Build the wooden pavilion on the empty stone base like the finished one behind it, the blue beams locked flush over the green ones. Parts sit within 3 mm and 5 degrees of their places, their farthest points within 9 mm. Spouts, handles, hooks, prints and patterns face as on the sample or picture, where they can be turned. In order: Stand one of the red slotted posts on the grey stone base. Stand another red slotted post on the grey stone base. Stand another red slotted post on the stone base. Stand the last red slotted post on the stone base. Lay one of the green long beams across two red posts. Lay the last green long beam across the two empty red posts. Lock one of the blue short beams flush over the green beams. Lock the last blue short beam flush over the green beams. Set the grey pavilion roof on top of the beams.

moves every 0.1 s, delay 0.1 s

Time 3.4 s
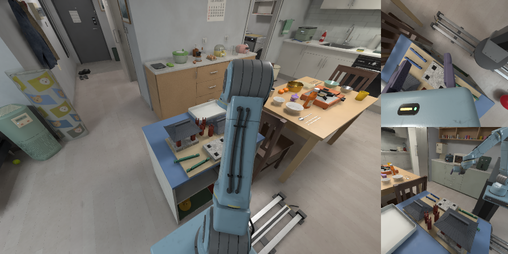C540 R572621384565574484476500403072e530534329

hold
B500498500
B500493500
B500486500
B500479500
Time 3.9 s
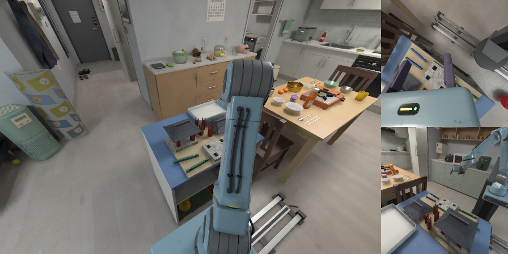C540 R572620384565574484476500403072e529534328

B500473500
B500466500
B500460500
B500455500
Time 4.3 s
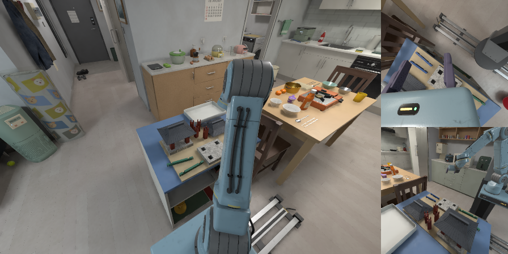C540 R572621384565574484476500403072e528534327

B500450500
B500444500
B500440500
B499438500
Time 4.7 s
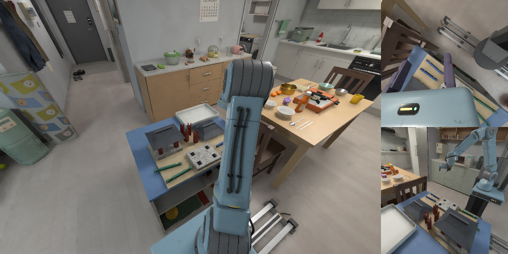C540 R572621384565574484476500403072e527534327

B499436500
B500434499
B500432499
B500430500
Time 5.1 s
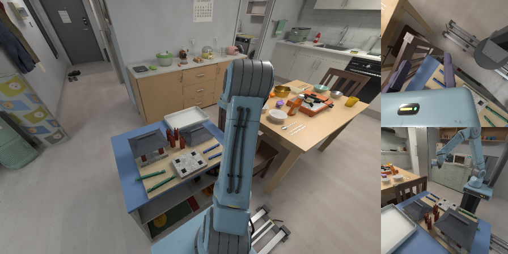C540 R572621384565574484476500403072e527534327

B500431500
B500432500
B500434500
B500436500
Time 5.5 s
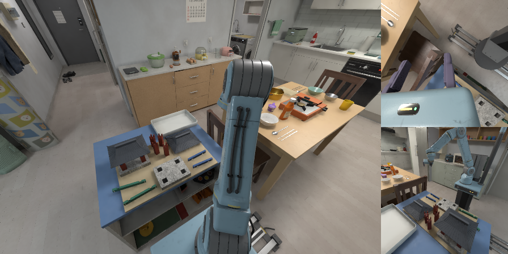C540 R572621384565574484476500403072e526534327

B500439500
B500442500
B500445500
B500450500
